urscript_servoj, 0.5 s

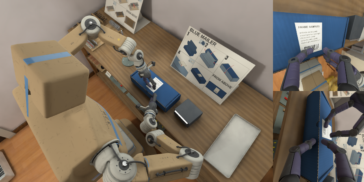R joints 58 31 -118 115 34 -45 76, 394 -28 77, 66 59 -47, 58 1 82, 14, tips 0 -16 146, 0 15 147. L joints 98 13 -121 85 -33 14 -100, 433 22 98, 2 -48 -88, 2 -88 48, 27, tips 0 21 146, 0 -23 147. Torso joints 463. Base. Camera 111 -380 1029, 22 42 -88, 76 -64 -12
servoj([1.0198, 0.5449, -2.0559, 2.0120, 0.6017, -0.7786, 1.3305]) # right
rq_move(226) # right
set_thumb([0.000, -0.016, 0.146]) # right
set_index([0.000, 0.015, 0.147]) # right
servoj([1.7190, 0.2216, -2.1039, 1.4916, -0.5674, 0.2525, -1.7383]) # left
rq_move(201) # left
set_thumb([0.000, 0.021, 0.146]) # left
set_index([0.000, -0.023, 0.147]) # left
set_torso([0.463])
set_base([0.000, 0.000, 0.0000])

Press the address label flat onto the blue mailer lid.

servoj([1.2142, 0.6477, -2.0139, 2.2218, 0.2708, -0.8996, 1.6517]) # right
rq_move(174) # right
set_thumb([0.000, -0.029, 0.146]) # right
set_index([0.000, 0.028, 0.147]) # right
servoj([1.8254, 0.2754, -2.0590, 1.5720, -0.6302, 0.3089, -1.6915]) # left
rq_move(152) # left
set_thumb([0.000, 0.029, 0.146]) # left
set_index([0.000, -0.034, 0.147]) # left
set_torso([0.465])
set_base([0.000, 0.000, -0.0001])
